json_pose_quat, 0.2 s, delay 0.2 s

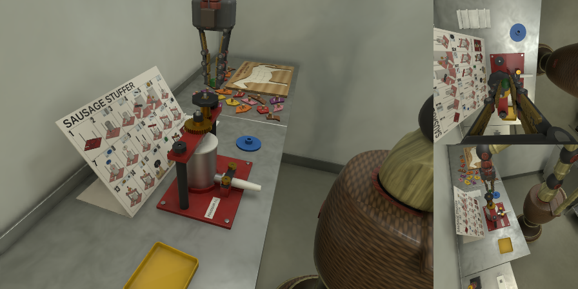R 548 91 318, -1 1 -100, -96 -28 1, 20. Camera 185 618 560, 45 -68 -58, -83 -56 2
{"arm": {"position": [0.548, 0.091, 0.318], "rotation": [0.001, 0.800, -0.601, -0.006], "gripper": 0.020}}

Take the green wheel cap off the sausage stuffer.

{"arm": {"position": [0.500, 0.023, 0.266], "rotation": [0.001, 0.797, -0.604, -0.003], "gripper": 0.010}}
